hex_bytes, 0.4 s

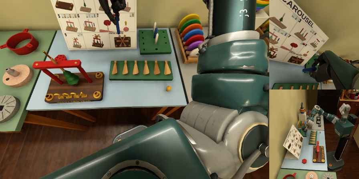R -78 286 459, 22 97 -9, 37 0 93, 3, tips 15 33 124, 16 59 125, 6 44 71, -10 41 62, -21 40 57. Base. Camera 1321, 0 91 41, 100 0 0

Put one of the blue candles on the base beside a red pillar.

BD24D87237857F55C4FF48188057FE800800800800800800800800800800800800800800800
